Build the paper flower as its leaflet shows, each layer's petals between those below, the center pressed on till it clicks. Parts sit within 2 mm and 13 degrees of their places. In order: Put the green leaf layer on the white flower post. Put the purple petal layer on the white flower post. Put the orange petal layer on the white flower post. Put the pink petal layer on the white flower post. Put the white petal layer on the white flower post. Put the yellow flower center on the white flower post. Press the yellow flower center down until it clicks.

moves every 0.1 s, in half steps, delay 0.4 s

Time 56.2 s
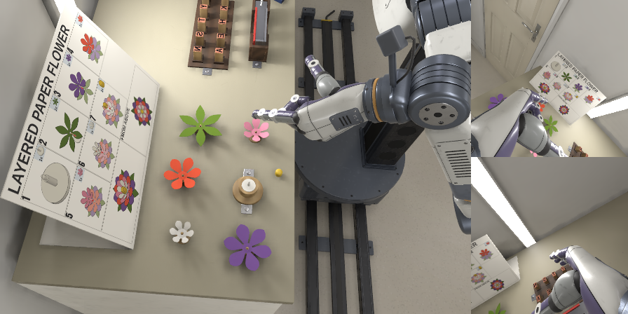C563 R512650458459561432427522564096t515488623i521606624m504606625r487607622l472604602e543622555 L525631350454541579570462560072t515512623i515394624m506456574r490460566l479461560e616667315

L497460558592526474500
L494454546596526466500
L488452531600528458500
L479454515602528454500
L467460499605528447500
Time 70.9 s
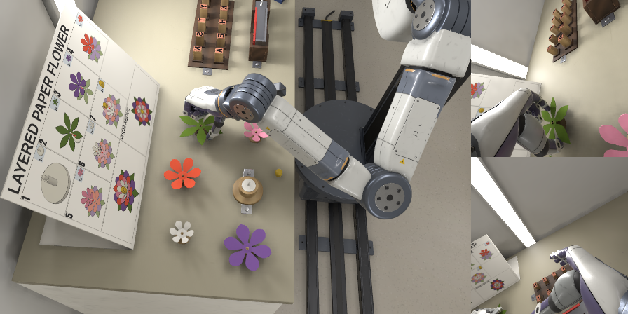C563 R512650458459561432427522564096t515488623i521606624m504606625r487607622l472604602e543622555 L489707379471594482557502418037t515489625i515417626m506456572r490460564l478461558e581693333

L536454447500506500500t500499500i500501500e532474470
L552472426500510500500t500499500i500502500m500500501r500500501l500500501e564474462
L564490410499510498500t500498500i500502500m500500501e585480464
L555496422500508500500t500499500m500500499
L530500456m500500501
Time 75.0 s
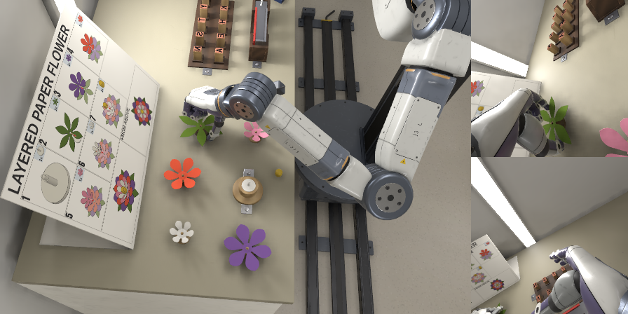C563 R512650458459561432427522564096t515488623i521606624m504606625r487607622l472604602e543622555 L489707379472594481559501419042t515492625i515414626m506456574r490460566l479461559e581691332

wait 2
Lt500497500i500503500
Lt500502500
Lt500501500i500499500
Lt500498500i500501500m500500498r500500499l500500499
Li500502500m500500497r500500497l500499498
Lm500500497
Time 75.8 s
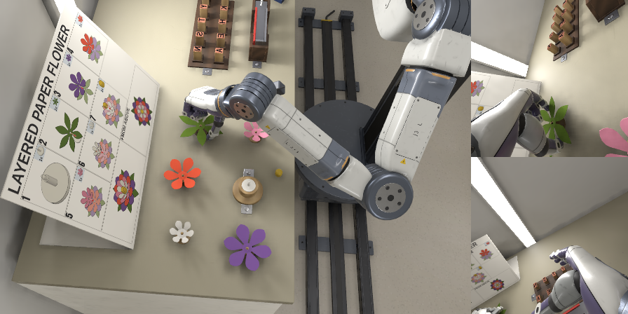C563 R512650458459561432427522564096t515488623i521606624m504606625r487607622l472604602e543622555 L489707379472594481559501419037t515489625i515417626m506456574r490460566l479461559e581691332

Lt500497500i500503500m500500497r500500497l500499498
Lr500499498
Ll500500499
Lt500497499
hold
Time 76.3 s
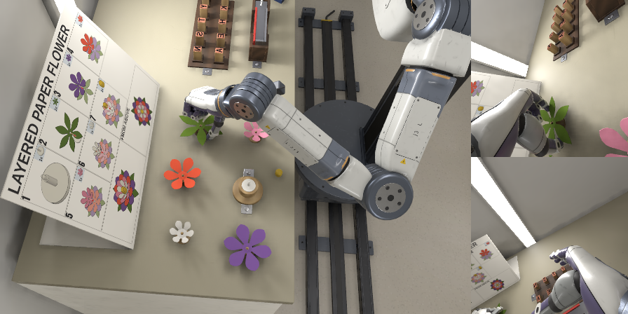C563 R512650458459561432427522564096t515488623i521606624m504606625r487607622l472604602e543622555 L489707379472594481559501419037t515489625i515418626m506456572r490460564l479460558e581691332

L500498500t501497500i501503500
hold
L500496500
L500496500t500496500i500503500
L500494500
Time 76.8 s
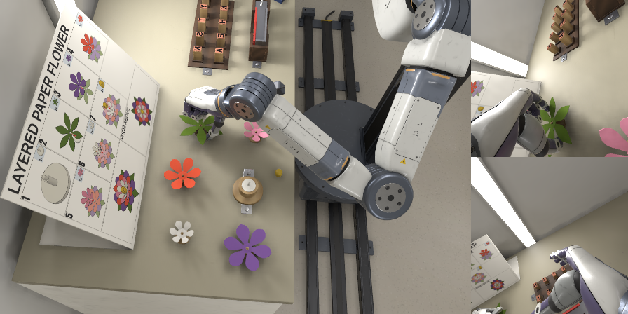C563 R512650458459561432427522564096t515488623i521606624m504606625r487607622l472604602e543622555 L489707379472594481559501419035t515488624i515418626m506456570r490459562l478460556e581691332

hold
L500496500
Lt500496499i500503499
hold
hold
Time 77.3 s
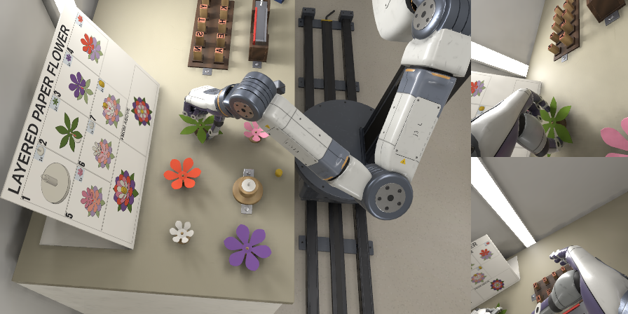C563 R512650458459561432427522564096t515488623i521606624m504606625r487607622l472604602e543622555 L489707379472594481559501419034t515487625i515419626m506456570r490459562l478460556e581691331

Lt500499500
L500498500i500502500m500500501r500500501
L500494500l501500501
L500484500t500499500i500501500m500500502
L500472500r500501501
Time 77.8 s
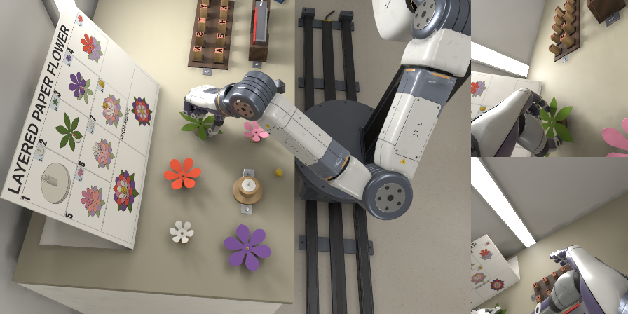C563 R512650458459561432427522564096t515488623i521606624m504606625r487607622l472604602e543622555 L489706379472594481559501419032t515485624i515420625m506456570r490459562l478460556e581691331

L504460492502500499500l500500501
L515450480503502498500t500499500m500500501r500500501
L530456456505506494500
L546470433507510490500e548470463
L556486413511512487500e566474465
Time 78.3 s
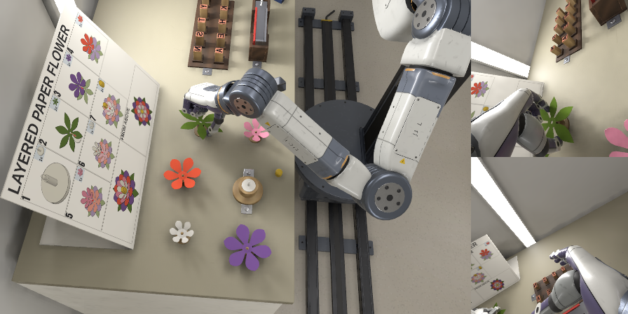C563 R512650458459561432427522564096t515488623i521606624m504606625r487607622l472604602e543622555 L489703379472594481559501419033t515486624i515420625m506456571r491459563l479460557e580690331

L562494404514512485500r499500501e569484473
L562500404514512485500
L558500412512512486500t500499500l500501501
L550502422509512489500
L544502431506510488500
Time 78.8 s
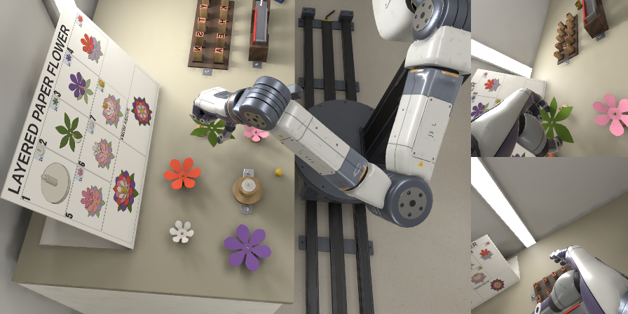C563 R512650458459561432427522564096t515488623i521606624m504606625r487607622l472604602e543622555 L497695367476596487554502416033t515486624i515420625m506456572r491459564l479460558e587683324

L536506444506508491500
L529510455504504492500
L521514468
L512516482
L504514495
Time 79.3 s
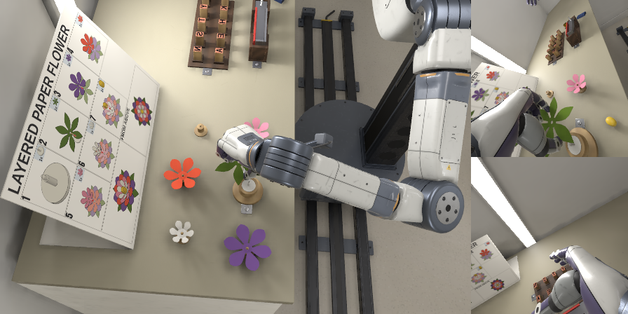C563 R512650458459561432427522564096t515488623i521606624m504606625r487607622l472604602e543622555 L511694347485599499546506411033t515486624i515420625m506456572r490459565l478461559e599683322

hold
hold
hold
L500504500501502494500
L499508498503502490500
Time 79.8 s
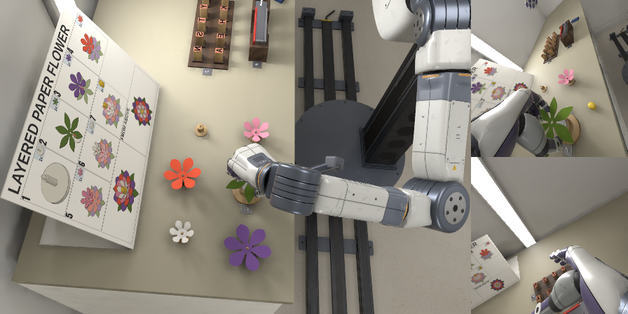C563 R512650458459561432427522564096t515488623i521606624m504606625r487607622l472604602e543622555 L516697340489599501545506411033t515486624i515420625m506456572r490459565l478461559e602684322

L497512500503500488500
L497512500503500490500
L498510501
L500508500500500497500
L500508500
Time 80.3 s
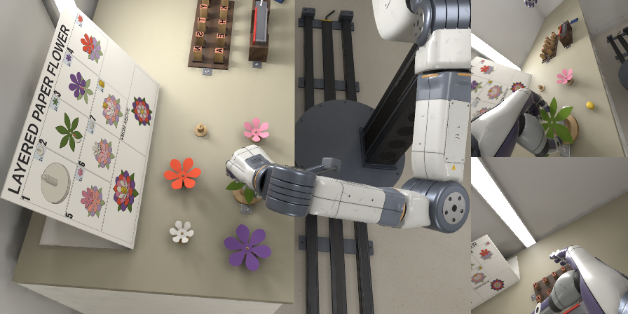C563 R512650458459561432427522564096t515488623i521606624m504606625r487607622l472604602e543622555 L516699340493600502544505410033t515486624i515420625m506456572r490459565l478461559e601683322

L500510500
L500510500
L500510500
L500506500
L500504500
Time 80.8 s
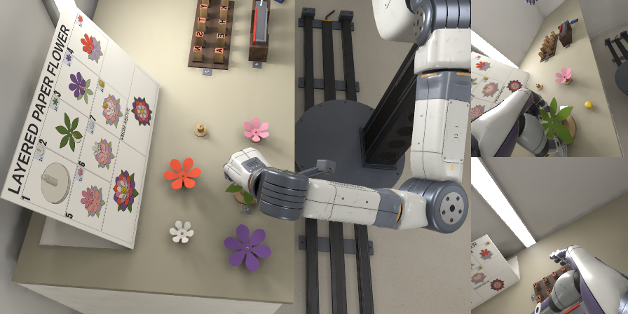C563 R512650458459561432427522564096t515488623i521606624m504606625r487607622l472604602e543622555 L516701340497600503544504410033t515486624i515420625m506456572r490459565l478461559e600682321

L500502500
hold
hold
hold
Lt500501500i500500501m500500501
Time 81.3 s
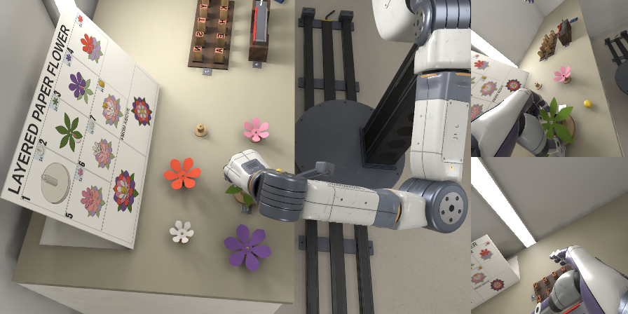C563 R512650458459561432427522564096t515488623i521606624m504606625r487607622l472604602e543622555 L516703340497600503544504410033t515486624i515420625m506456572r490459565l478461559e601683322

L500498500t500504500i500496500
Lt500508500i500492500m500500502r500500501l500500501
L500496500t500509500i500491499
L500496500i500494500
L500496500
L500494500
L500490500
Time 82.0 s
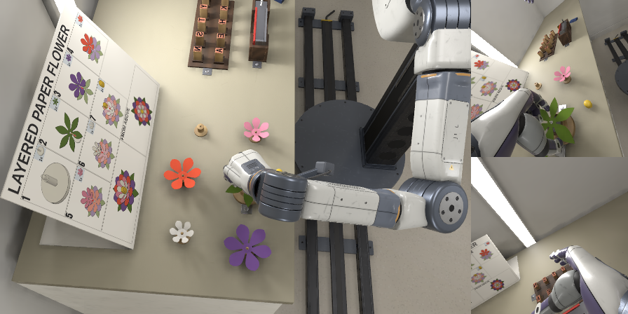C563 R512650458459561432427522564096t515488623i521606624m504606625r487607622l472604602e543622555 L516703340497600503544504410039t515490624i515415625m506456574r490460565l478461559e601683322

L500486500
L500480500
L501470494
L498460484498498504500
L499460461493490507500
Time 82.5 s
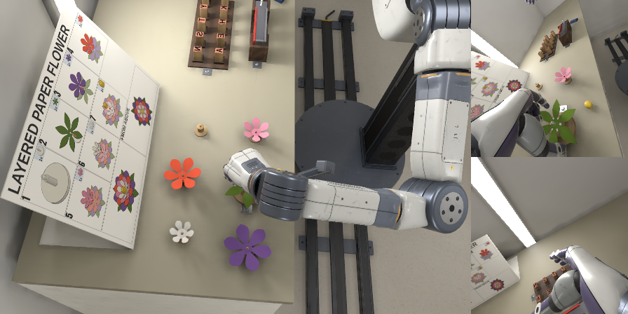C563 R512650458459561432427522564096t515488623i521606624m504606625r487607622l472604602e543622555 L516701340497600503544504410049t515497624i515409625m506456574r490460566l478461560e600682321

L501468440488480514500
L502484427484476516500
L502494420482474520500
L501500418482474520500
L500504424484476519500
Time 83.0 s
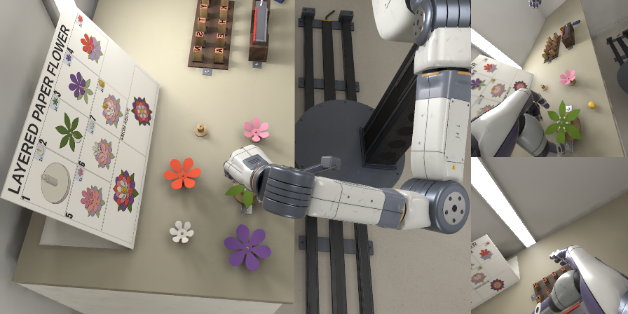C563 R512650458459561432427522564096t515488623i521606624m504606625r487607622l472604602e543622555 L516694336494600501546504411049t515497624i515409625m506456574r490460566l478461560e600679320

L501508433484478516500
L500512441485480513500
L500520458490486510500
L499524474493492507500
L499524488
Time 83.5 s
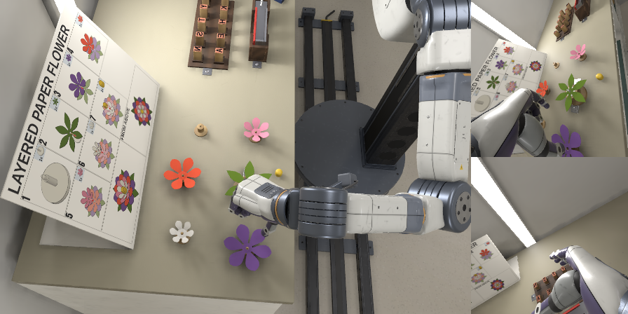C563 R512650458459561432427522564096t515488623i521606624m504606625r487607622l472604602e543622555 L516692317480597485564501423049t515497624i515409625m506456574r490460566l478461560e606684322

L499518496498498501500
L500510500
hold
hold
L500508500
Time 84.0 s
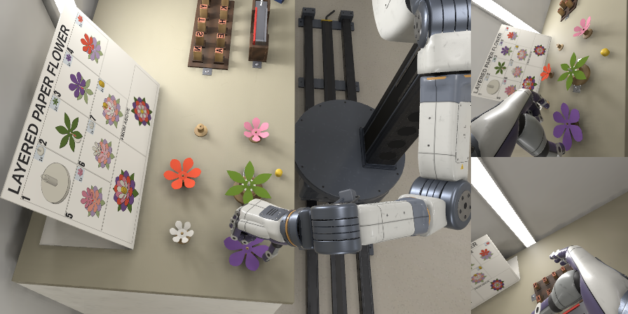C563 R512650458459561432427522564096t515488623i521606624m504606625r487607622l472604602e543622555 L515696307475594476572501430049t515497624i515409625m506456574r490460566l478461560e609688325

L500518500
L500528500499498498500
L500532500
L500530500
L500526500
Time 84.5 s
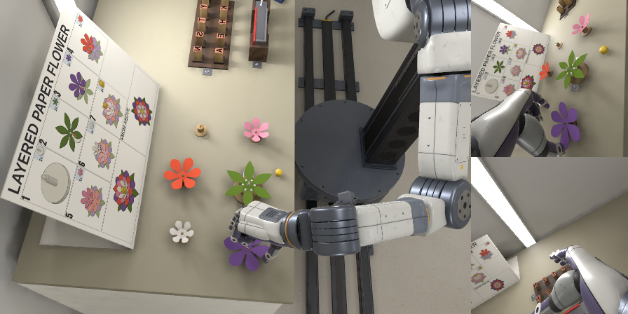C563 R512650458459561432427522564096t515488623i521606624m504606625r487607622l472604602e543622555 L515698307475594475572501430049t515497624i515409625m506456574r490460566l478461560e609689326

L500518500
L500512500
L500506500
hold
hold
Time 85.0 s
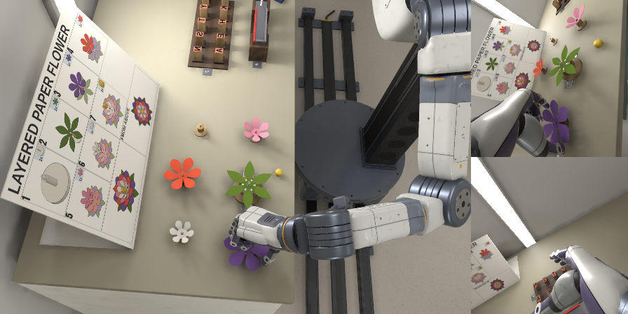C563 R512650458459561432427522564096t515488623i521606624m504606625r487607622l472604602e543622555 L516705307476594475573500431049t515497624i515409625m506456574r490460566l478461560e611692328

Lt500495500i500505500
hold
Li500504500
Lt500499500i501500500m500500499l501500499
Lr500500499
Li500499500m500500498
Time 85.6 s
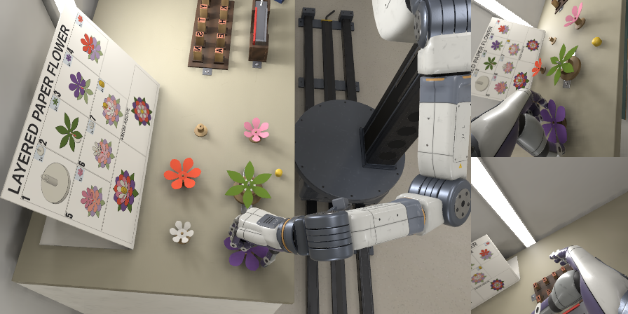C563 R512650458459561432427522564096t515488623i521606624m504606625r487607622l472604602e543622555 L516706307476594475573500431047t515496624i515411625m506456574r490460566l478461560e611692328

Li499501500
Lt500498500i499502500l500500499
Li500502500r500500499
hold
hold
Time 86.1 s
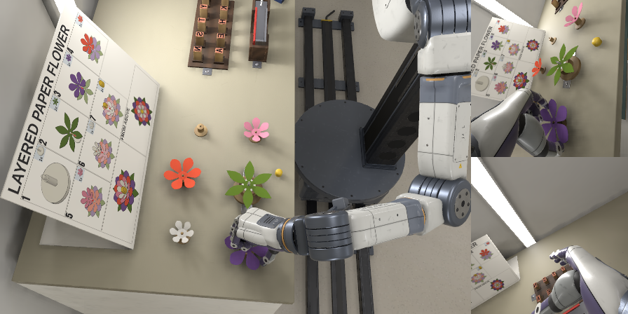C563 R512650458459561432427522564096t515488623i521606624m504606625r487607622l472604602e543622555 L516706307476594475573500431045t515494624i516412625m506456573r490460565l479461559e611692328

L500498500
L500496500
L500492500
hold
L500496500
hold
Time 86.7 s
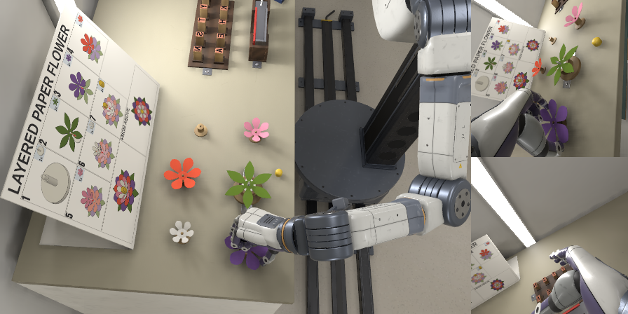C563 R512650458459561432427522564096t515488623i521606624m504606625r487607622l472604602e543622555 L516706307476594475573500431044t515493624i515412625m506456572r490460564l479461558e611692328

hold
L500494500
L500488500
L500478500
L500468503
L500456514502498499500
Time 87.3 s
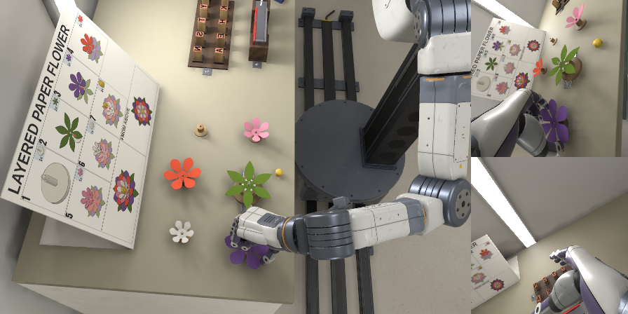C563 R512650458459561432427522564096t515488623i521606624m504606625r487607622l472604602e543622555 L516705307476594475573500431044t515493624i515412625m506456572r490460564l479461558e611692328

L500452532503496498500
L500460562504490495500
L500474586505486494500
L501490598507484493500
L502498592508486494500
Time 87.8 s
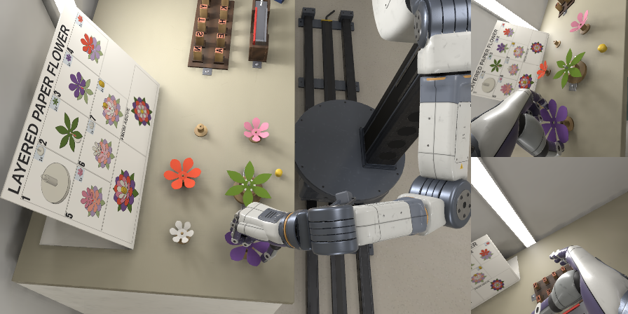C563 R512650458459561432427522564096t515488623i521606624m504606625r487607622l472604602e543622555 L516699308476594475573500431044t515493624i515412625m506456572r490460564l479461558e610690326

L501502580508488494500
L500504569507490495500
L500508554505492497500
L500510542503494498500
L501514526
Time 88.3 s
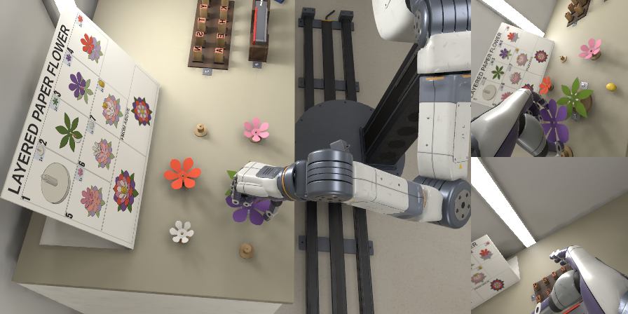C563 R512650458459561432427522564096t515488623i521606624m504606625r487607622l472604602e543622555 L516693327483596477580500440044t515493624i515412625m506456572r490460564l479461558e609690326

L501514512
L500512503
hold
hold
hold
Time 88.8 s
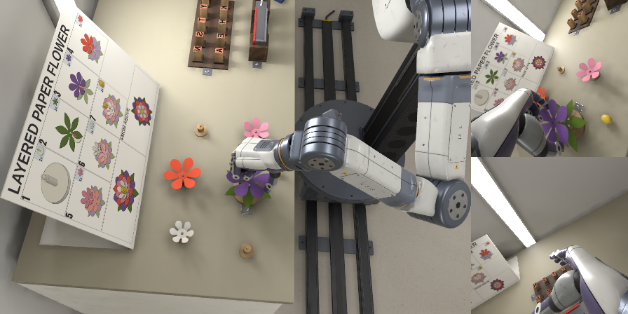C563 R512650458459561432427522564096t515488623i521606624m504606625r487607622l472604602e543622555 L516695340487597479584499445044t515493624i515412625m506456572r490460564l479461558e609691327

L500504500
L500508500
L500510500
L500510500
L500510500
L500510500
